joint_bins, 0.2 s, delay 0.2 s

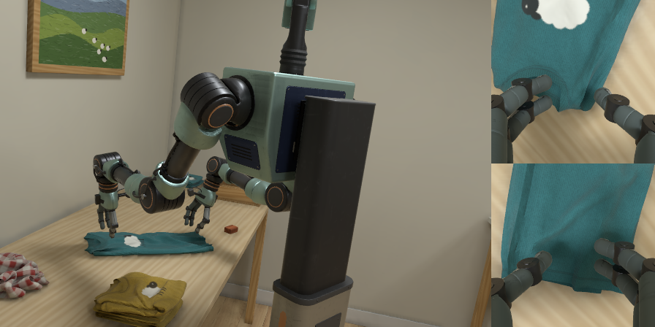R joints 17 -5 83 11 -91 8, 541 -141 74, 14 27 -95, 99 -12 11, 43, tips 0 -30 146, 12 29 147, -12 30 147. L joints 30 -5 67 4 -88 -7, 607 163 86, 14 -15 -98, -98 14 -16, 42, tips 0 30 146, 12 -29 147, -12 -29 147. Torso joints 824. Base. Camera -707 887 646, 69 -70 -19, -69 -72 12

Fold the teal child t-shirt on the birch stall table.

145 123 105 126 130 126 96 128 127 128 128 128 128 128 128 128 132 122 121 132 128 141 97 128 129 128 128 128 128 128 128 128 128 128 128 128
